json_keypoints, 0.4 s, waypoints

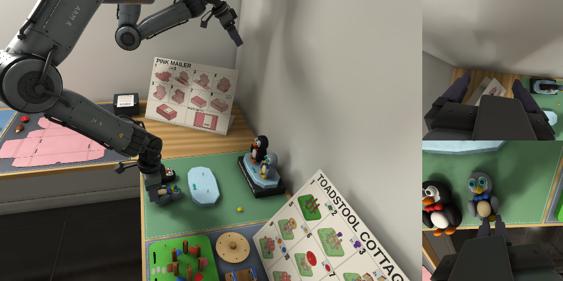R 42 -275 822, 0 0 -100, 22 -98 0, 15. L 409 251 1179, 56 0 -83, 0 -100 0, 94. Base. Camera 107 -920 1514, 15 79 -59, 99 -15 5
{"right": {"points": [41.8, -274.7, 941.5, 38.3, -257.9, 821.5, 45.9, -292.2, 821.6]}, "left": {"points": [342.1, 250.9, 1278.2, 409.5, 194.0, 1178.9, 409.2, 308.0, 1178.9]}, "base": [0.0, 0.0, 0.000]}

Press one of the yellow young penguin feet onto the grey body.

{"right": {"points": [42.2, -274.0, 940.4, 37.1, -249.9, 820.3, 48.0, -298.8, 820.5]}, "left": {"points": [342.3, 251.6, 1279.1, 409.8, 194.8, 1179.7, 409.6, 308.8, 1179.8]}}
